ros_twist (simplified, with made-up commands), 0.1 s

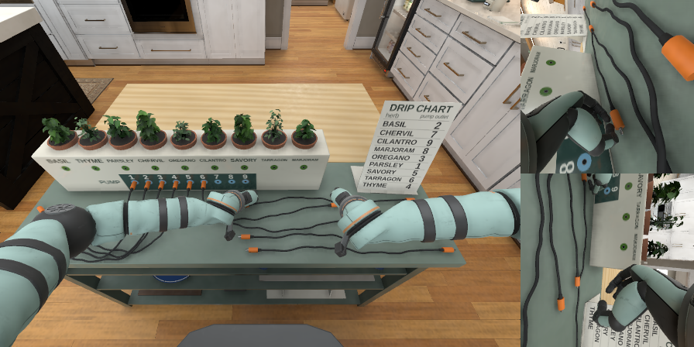R 447 -236 898, 29 -57 -77, 89 45 0, 8, tips 15 25 91, 15 54 92, 5 37 62. L 534 54 791, 50 28 -82, -48 87 0, 0, tips 14 -31 91, 15 -48 92, 6 -36 62. Base. Head 0 45. Camera 118 -1 1411, 65 0 -76, 0 -100 0

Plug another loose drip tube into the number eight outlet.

right_twist: {linear: {x: 0.000, y: 0.000, z: 0.000}, angular: {x: 0.00, y: 0.00, z: 0.00}}
right_gripper: {position: 0.009}
right_thumb: {thumb_x: 0.000, thumb_y: 0.000, thumb_z: 0.000}
right_index: {index_x: 0.000, index_y: 0.000, index_z: 0.000}
right_middle: {middle_x: 0.000, middle_y: 0.000, middle_z: 0.000}
left_twist: {linear: {x: -0.006, y: 0.002, z: 0.020}, angular: {x: 0.06, y: 0.01, z: 0.62}}
left_gripper: {position: 0.009}
left_thumb: {thumb_x: 0.000, thumb_y: 0.000, thumb_z: 0.000}
left_index: {index_x: 0.000, index_y: 0.000, index_z: 0.000}
left_middle: {middle_x: 0.000, middle_y: 0.000, middle_z: 0.000}
cmd_vel: {linear: {x: 0.000, y: 0.000}, angular: {z: 0.00}}
head: {pan: 0.00, tilt: 0.00}
